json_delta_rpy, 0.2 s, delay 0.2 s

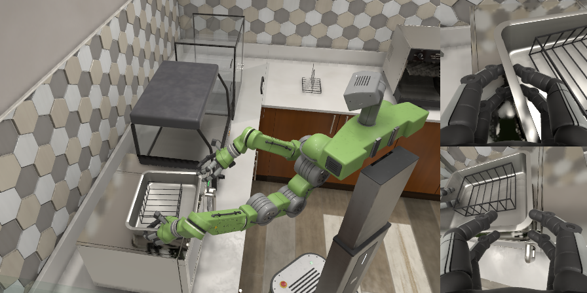R 365 549 1307, 33 74 -59, 78 -56 -26, 46, tips 18 -31 146, 18 31 147, -18 31 147, -18 -31 147. L 262 845 1250, 69 37 -62, 51 -86 6, 2, tips 19 5 144, 18 -13 147, -18 0 143, -18 13 146. Camera -510 1090 2323, 62 -45 -65, -59 -81 0

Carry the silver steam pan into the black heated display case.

{"right": {"position": {"x": -0.5, "y": -0.2, "z": 0.2}}, "left": {"position": {"x": -0.1, "y": 0.0, "z": 0.0}, "grip": 0.00}}
